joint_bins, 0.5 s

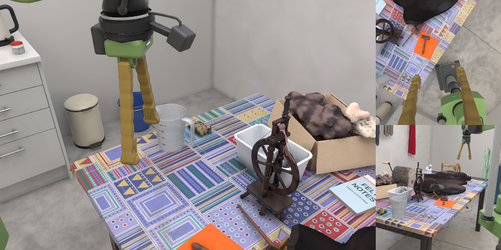R joints -14 -5 104 0 89 14, 541 125 1215, 0 0 -100, 0 -100 0, 96. Torso joints 266. Camera 694 -265 1494, -17 83 -53, 98 18 -2

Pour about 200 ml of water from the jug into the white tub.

121 133 132 129 131 137 255 128
